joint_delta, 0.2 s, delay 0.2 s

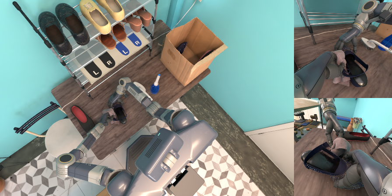R joints 2 39 -4 42 46 -88 -64, 506 -72 33, -40 17 -90, 37 93 1, 74, tips 15 1 125, 22 89 126, 4 91 126, -12 90 121, -28 88 110. L joints 29 80 -140 81 46 11 96, 443 11 61, -36 -59 -72, -91 39 14, 0, tips 22 -68 112, 19 -84 126, 5 -35 119, -12 -61 122, -27 -64 110. Torso joints 617. Base. Camera 121 68 1467, 18 -24 -95, -69 -72 5

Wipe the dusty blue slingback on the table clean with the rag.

R499500500501500501504485t503548493i499476498m500487499r500492500l500500500 L514552452469436589594500t498490492i501516499m500500500r500500500 B500500500
